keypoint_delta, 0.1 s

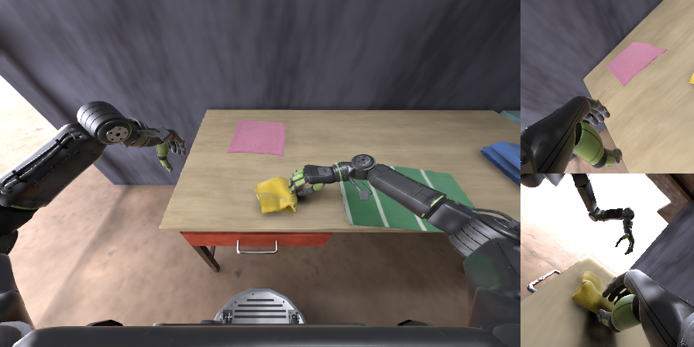R 135 513 362, -53 85 -1, -85 -53 0, 23, tips 15 30 125, 21 69 126, 4 69 125, -12 64 122, -28 66 109. L -270 388 401, 0 100 0, -17 0 -98, 60, tips 15 -9 124, 21 -84 125, 4 -84 125, -13 -84 122, -28 -87 109. Base. Head 0 49. Camera 1358, 0 75 66, 100 0 0

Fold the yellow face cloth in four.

R516479502509503498514512500t500498500i500499500m500499500r500502500l500502500 L500500500501500505499500496t500499500i500500500m500500500r500500500l500500500 B500500500
